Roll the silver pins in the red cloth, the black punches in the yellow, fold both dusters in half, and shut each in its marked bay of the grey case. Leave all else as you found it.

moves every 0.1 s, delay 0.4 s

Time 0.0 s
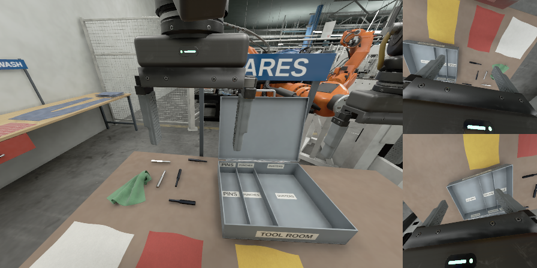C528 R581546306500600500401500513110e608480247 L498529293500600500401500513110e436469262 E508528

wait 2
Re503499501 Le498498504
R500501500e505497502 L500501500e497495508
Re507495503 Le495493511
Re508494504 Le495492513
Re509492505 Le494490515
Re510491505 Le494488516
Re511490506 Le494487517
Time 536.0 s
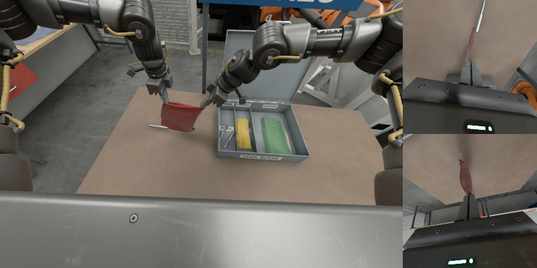C558 R502604350444583509484500401002e597532321 L464604357501600500517500599002e414515324 E502558

hold
hold
hold
hold
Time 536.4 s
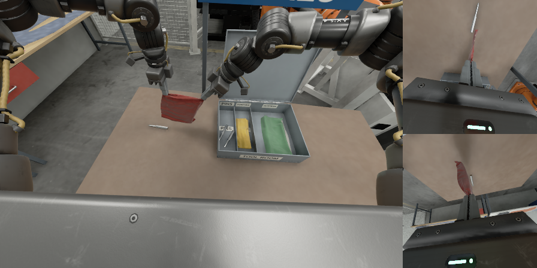C558 R502600354443582510484500401002e597530321 L464600360500600501516499599002e417513324 E502558

L499500500
R501500499 L498500500
R502500499 L496500500
R504500499 L496500501
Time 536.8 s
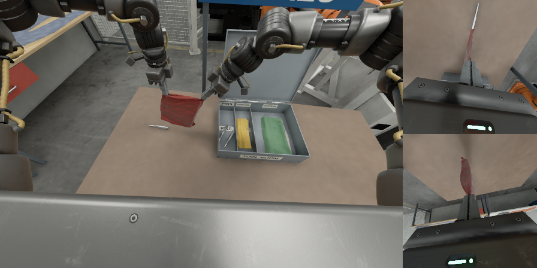C558 R502600354443582510484500401002e597530321 L464600360500600501516499599002e417513324 E502558

R504500499 L496500501
R499500500 L501500499
hold
hold
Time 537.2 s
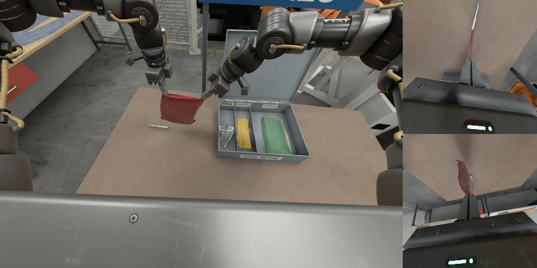C558 R503600354443582510484500401002e598530321 L463600360500600501516499599002e416513324 E502558

hold
hold
hold
hold
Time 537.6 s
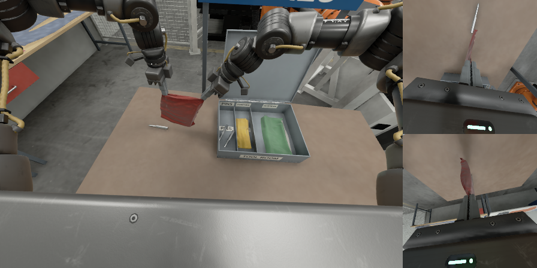C558 R502600354443582510484500401002e597530321 L463600360500600501516500599002e416513324 E502558

hold
hold
hold
hold
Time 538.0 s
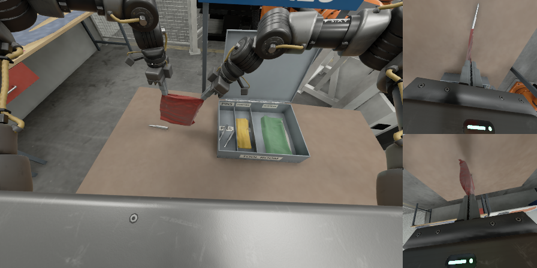C558 R502600354443582510484500401002e597530321 L463600360500600501516499599002e416513324 E502558

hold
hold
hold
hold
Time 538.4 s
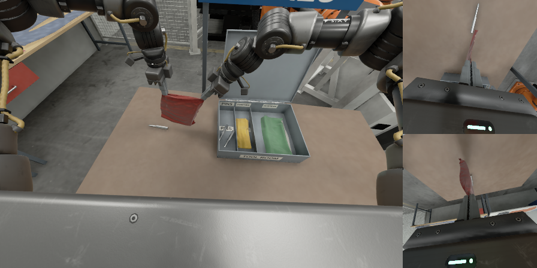C558 R502600354443582510484500401002e597530321 L463600360500600501516499599002e416513324 E502558

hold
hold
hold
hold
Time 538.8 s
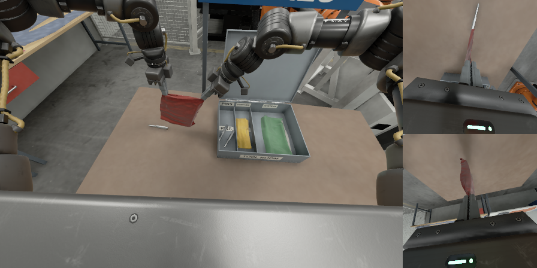C558 R502600354443582510484500401002e597530321 L463600360500600501516499599002e416513324 E502558

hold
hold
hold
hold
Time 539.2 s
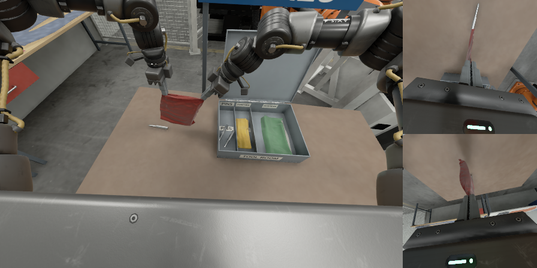C558 R502600354443582510484500401002e597530321 L463600360500600501516499599002e416513324 E502558

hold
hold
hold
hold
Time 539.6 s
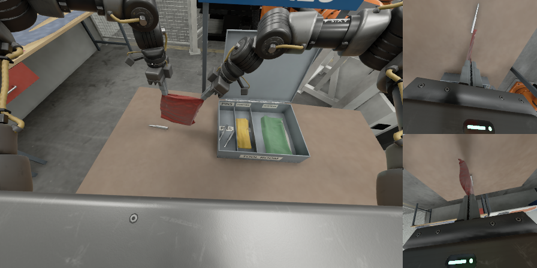C558 R502600354443582510484500401002e597530321 L463600360500600501516499599002e416513324 E502558

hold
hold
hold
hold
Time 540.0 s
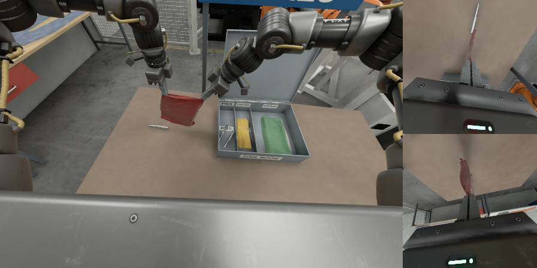C558 R502600354443582510484500401002e597530321 L463600360500600501516499599002e416513324 E502558

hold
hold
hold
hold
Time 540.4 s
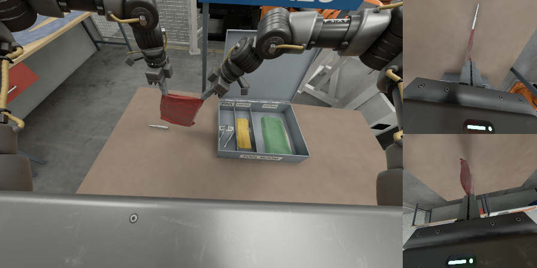C558 R502600354443582510484500401002e597530321 L463600360500600501516499599002e416513324 E502558

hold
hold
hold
R501501500 L500502500
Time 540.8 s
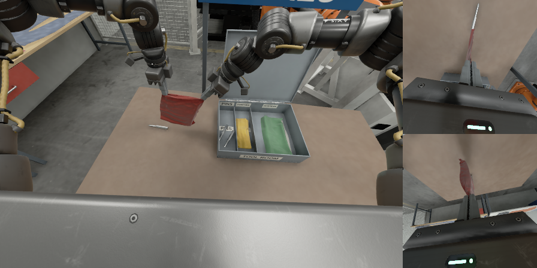C558 R502600354443582510484500401002e597530321 L463600360500600501516499599002e416513324 E502558

R499510500499500498500 L499510501499499500500
R497520500499500497500 L498520501
R496525500499500497500 L498525500
R496526499499500497500 L497525498
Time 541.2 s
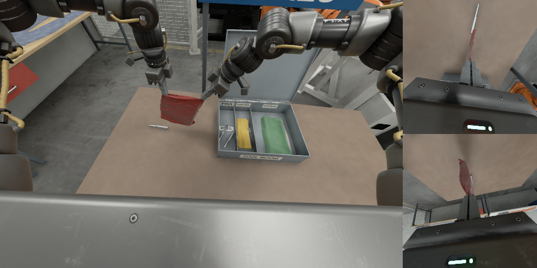C558 R502600354443582510484500401002e597531321 L464601360500600501516499599002e416514324 E502558

R497524494500499496500 L498523493
R497521487500499496500 L498521488
R498519484500500497500 L498520485
R498520483499500497500e493507503 L497519484
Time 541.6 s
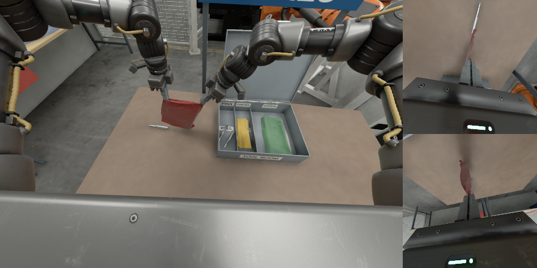C558 R501610354447584508484499401002e593535323 L463610360500600500516501599002e416520326 E502558

R497519484e495505502 L498519484
R497519484500500498500e495507502 L498519484
R498519483500500497500 L497519483
R498518483 L497518483
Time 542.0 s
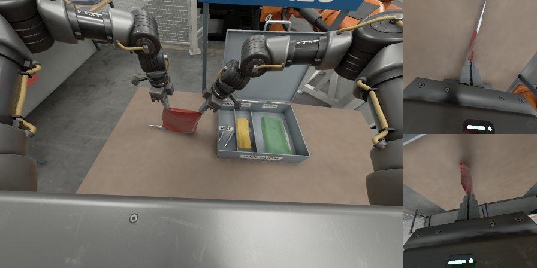C558 R500619348451587507485500401002e590539325 L462619354500600500516500599002e413526327 E502558

R497518482499500498500 L497518482e495510501
R497518482 L497518482e496509501
R498518482500500498500 L497518482e496510501
R498518482500500498500 L498518482
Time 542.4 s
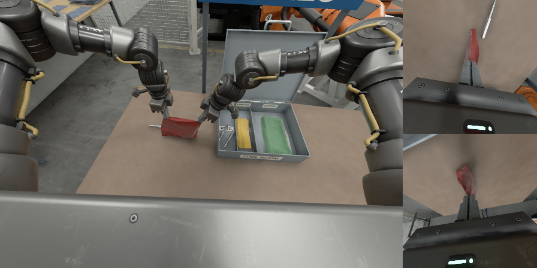C558 R499627341454588507485500401002e588542326 L461627347500600500516500599002e410530328 E502558

R497518482 L498517482
R497518482499500498500 L497517482
R497517482 L497518482
R498517482500500498500 L497518482
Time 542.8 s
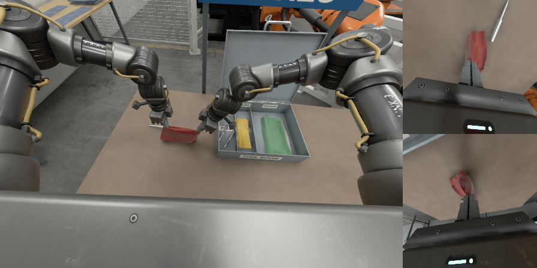C558 R498635334456589507484500401002e585548326 L460635340500600500516500599002e408535328 E502558

R498518482 L497518481499500499500
R497518482500500499500 L497517482
R497517482499500498500 L497517482
R497517481e489511501 L497517481
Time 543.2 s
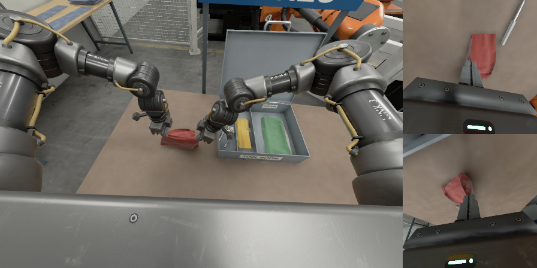C558 R496642326458590506484500401002e582553327 L459642332500600500516500599002e407541329 E502558

R497516481500500498500e489511501 L497516481
R497516480e489513500 L497515480
R497515480500500499500e489514499 L497515480
R498516479500500499500e489514499 L497515479
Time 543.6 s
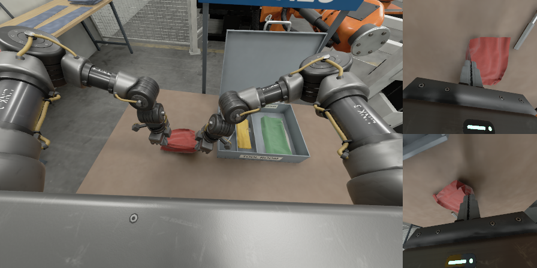C558 R495650319460591506484499401002e578559327 L457650325501600499516501599002e406548328 E502558

R497515479500500498500 L497514480
R497514479499500498500 L497514479e504513500
R497513479499500498500 L497513478
R497512478500500498500 L497512478
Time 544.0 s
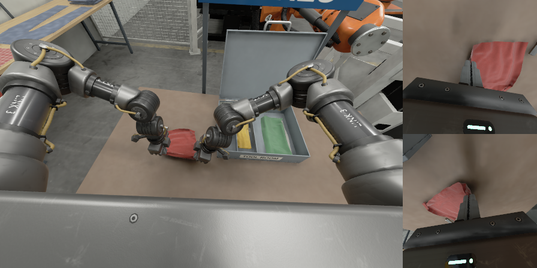C558 R494656310461592506484500401002e573565327 L456656316501600499515501599002e405554328 E502558

R497510478500500498500 L497511478
R497509480500500497500 L497509480
R498508486 L497507487
R499507493 L498507493
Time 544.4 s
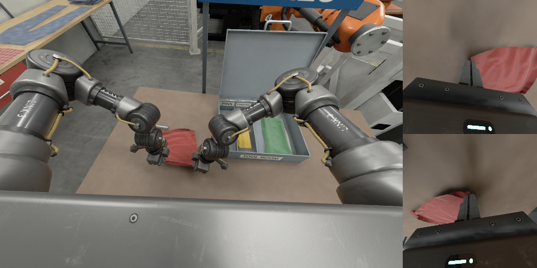C558 R492662301464593505484500401002e567570326 L455661307501600499515501599002e406560328 E502558

R500506497 L500507497
R500506498 L501506498e499509498
R500504499 Le499507498
L499501499
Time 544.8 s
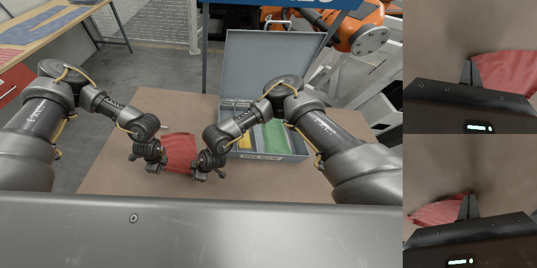C558 R492665295466594505484500401002e562574325 L454665301501600499516501599002e407564328 E502558

hold
hold
R501500500499500500518 L500500500500500500518
R501499500 L500499500
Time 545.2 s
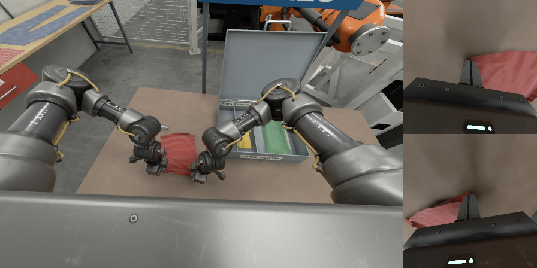C558 R491667295466594505484500401002e561576325 L454667301501600499516501599002e406567327 E502558

R500499500500500500500 L500499500
hold
hold
hold
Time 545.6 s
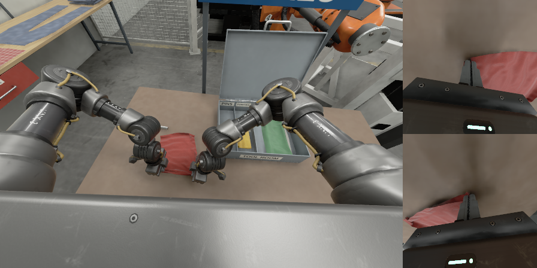C558 R491666295466594505484499401015e562575325 L454666300501600499516501599014e406567327 E502558

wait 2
R502493500 L500493500
R504486500 L500486500
R504483499 L500483500
R504484499500500500503e498483503 L499484500500500501503
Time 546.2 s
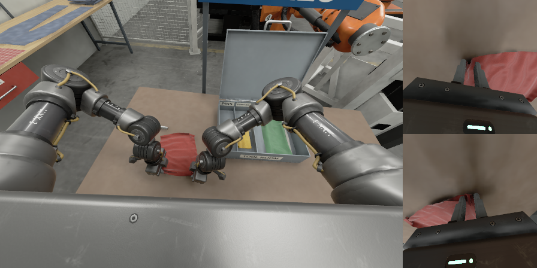C558 R491666295466594505484500401020e562575325 L454666301501600499516501599020e406567327 E502558

R506485501 L499485503
R508485503501499499500 L498488506
R511485506501494497500 L497490513
R514485509501488495500 L495492518
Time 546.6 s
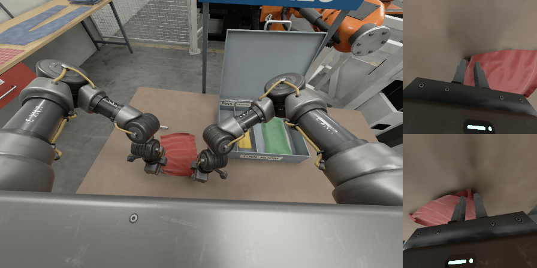C558 R493661295466594505484500401020e562570326 L453661301501600499516501599020e406561328 E502558

R518484512500484494500 L493493524
R521482514500483493504 L493493527500501500504
R522482515501483493500 L493493530501501500500
R523482516501483493500 L492494530
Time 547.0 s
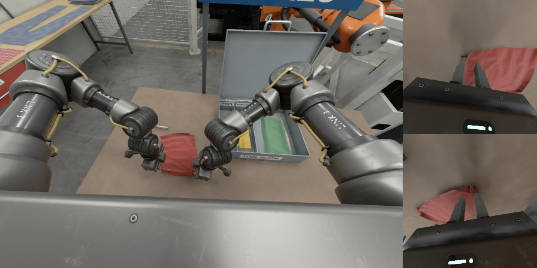C558 R496655296468595504490501401023e564561328 L452656304500600499516501599023e404556328 E502558

R522482516501484493500 L492494529e490489497
R523482517501483493503 L492494530500501500503e495488498
R522484517501483493500 L493495530
R522486518501484494500e507474497 L493497530
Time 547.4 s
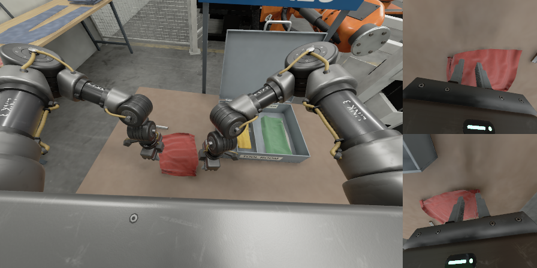C558 R505647302477597499515502401027e570550328 L449653316500600500516500599027e398552325 E502558

R520488520502483495500e508478497 L494499530501500500500
R519492522502482496500e510486497 L494502530
R518495523502482497500e511491497 L495505530
R518497525502483498500e511491497 L496506530500501500500
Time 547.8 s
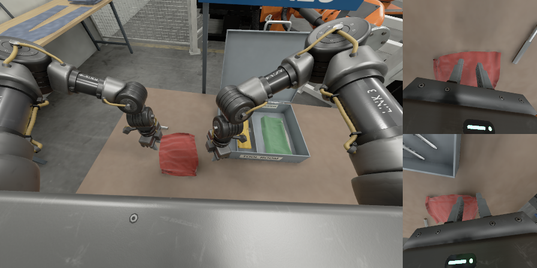C558 R515640309488599496539501408030e574539327 L446651329500600499517501598030e395548324 E502558

R517498525502482498500 L496507530
R517497525502482498500 L495507531501501500503
R517497525502482498500 L494507531
R517498525503482498500 L495506530
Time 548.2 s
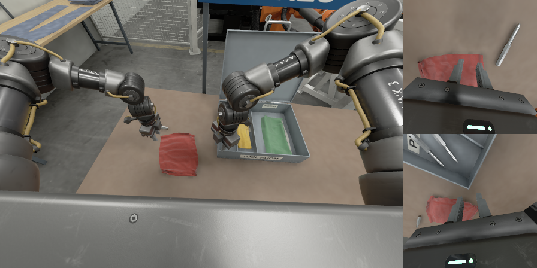C558 R523637319494600496561501421030e579533326 L444652342500600500518500598030e397549325 E502558

R517498525503482498500 L496506529
R516498524502483498500 L496506528
R510498515501490499500 L497504518
hold
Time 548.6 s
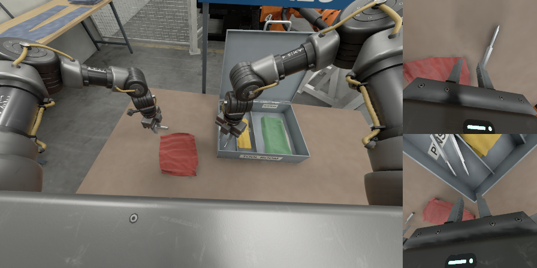C558 R530636329497600498580501439030e582531325 L442655355500600500519500598033e401551327 E502558

hold
hold
hold
R503511504498501501500 L500501500
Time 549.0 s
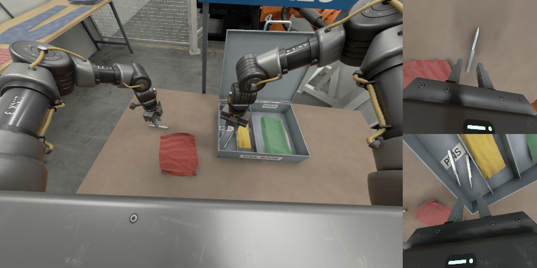C558 R535635337500600499590500456030e584529324 L440658364500600500519500598033e404553328 E502558

R506521509496502502496 L500503500
R508526511496503502500e503520503 L499504500499501500500
R508525510496504502494e503519502 L499504500
R506523508496503502500e501519502 L499504500e503501501
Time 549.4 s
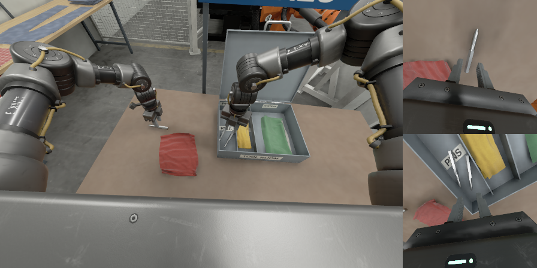C558 R535635338499600500590500456030e584531325 L440658364500600501519499598033e404553328 E502558

R504521506497502502500e501519502 L499504500
R502518504e502521501 L500504500
R502518501e505521501 L499506499500500501497
R501516500e503518501 L499506500500500500497
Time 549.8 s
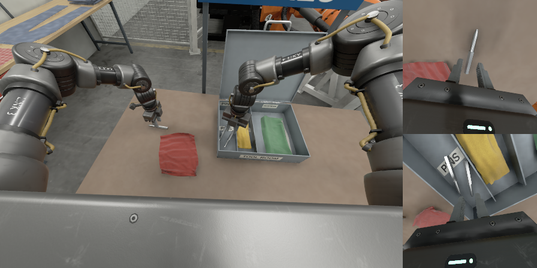C558 R538646342496600493587500452024e585539326 L440659364500600500520500598033e405554328 E502558

R500515500 L500506500
R499517499 L500507499500500500500
R499515500 L500506500
R500513500 L499506500
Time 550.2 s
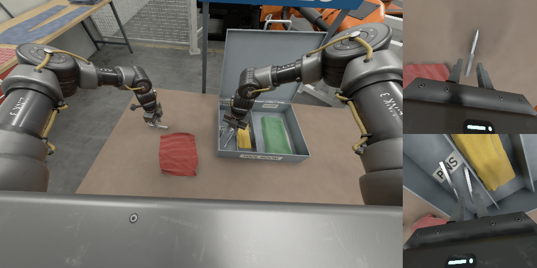C558 R539654343495599491587500451024e586548326 L440661364499600500520500598031e406555328 E502558

R501510500 L500505500
R500505500 L500502500
hold
R500500500
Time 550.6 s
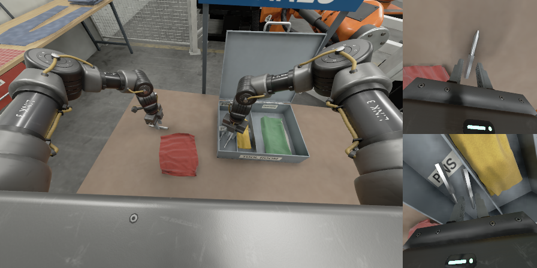C558 R539661343495599491587500451024e585554326 L440665364500600500520501598030e406558328 E502558

hold
hold
R500502500 L500502500
R500504499499501500500 L500503500
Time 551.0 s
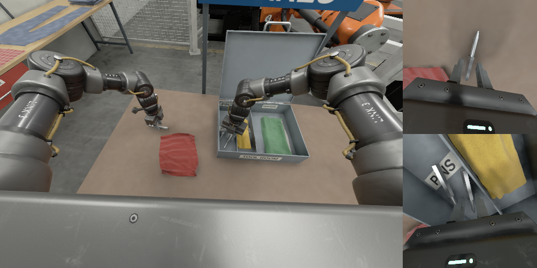C558 R539663343495600491587500451024e585555326 L439666364500600500520500598030e406559328 E502558

R500506499 L500504499501499500500
R500506500 L500504499
R500506500 L500504500
R500505500 L500504500
R500506500 L500504500
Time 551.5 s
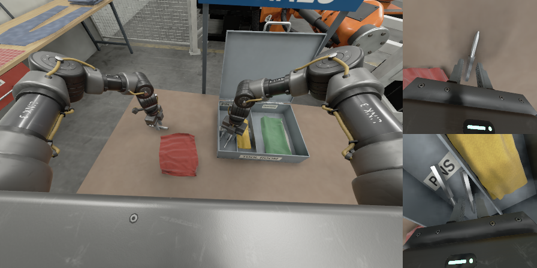C558 R539665343495599490587500450024e584556326 L439667364500600500519500598030e406559328 E502558

R500505500 L500503500
R500503499
R500501500
hold
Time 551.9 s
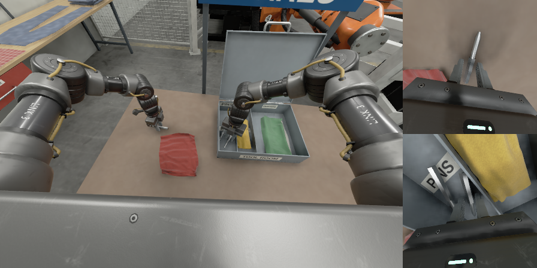C558 R539667343495599490587500450024e584558326 L439669364500600500519500598030e407561328 E502558

hold
R500500500500500500476 L500500500500500500470
hold
hold
hold
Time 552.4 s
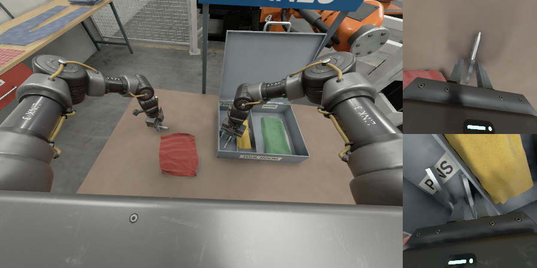C558 R539669343495599490587500450024e584559326 L439669364500600500519500598030e407561328 E502558

hold
hold
R500499500
hold
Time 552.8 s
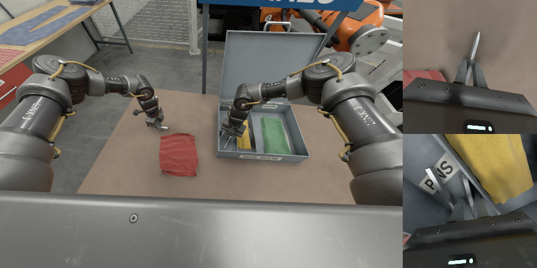C558 R539669343495599490587500450020e584559326 L439669364500600500519500598015e407561328 E502558

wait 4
R500494500 L500494500
R500488499 L500489500
R500485499 L500486500
R500486499 L500486498
R500486500 L502487497
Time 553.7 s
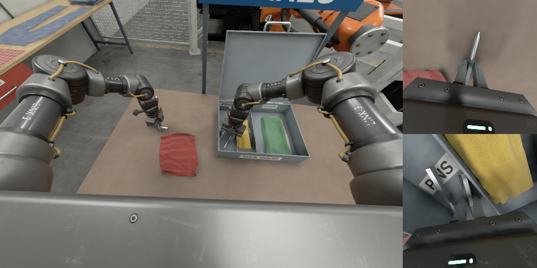C558 R539668343495599490587500450015e584558326 L439669364500600500519500598015e406561328 E502558

R500485500 L505488495
R500483499 L511489488499498499500
R500480500 L516488481499496499500
R500479499 L519488476500495500500
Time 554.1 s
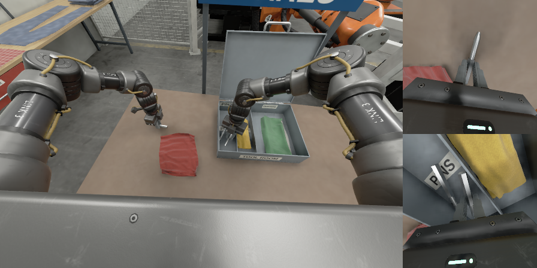C558 R539662343495599491587500450015e585554326 L439663363500600501519499598015e405557328 E502558

R500480499e501483499 L519488476500495500500
R500480499 L519489477500495500500e504494503
R500481499 L519491477499495500500e506492502
R499482499500501500500 L520493476499496500500
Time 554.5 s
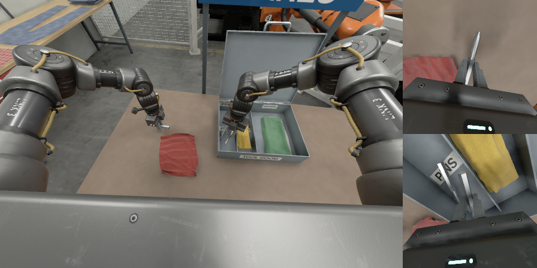C558 R539654343495599491587500450015e587549326 L445659356500600500514500599015e404554328 E502558

R498485497500502500500 L520497475500496500500
R497487495500503500500 L520501475500496500500
R496489494500504500500 L519505474499496500500
R495491493500505500500 L518506475499496500500
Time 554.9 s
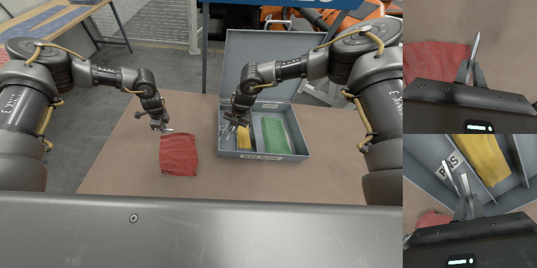C558 R539645343495599491586500449015e588541325 L454653346500600500507500600015e406551328 E502558

R494492493500505500500 L518507475500496500500
R494492493500505500500 L519508475500496500500
R494491493500505500500 L519508475500497500500
R494491492500505500500 L517508476500497500500
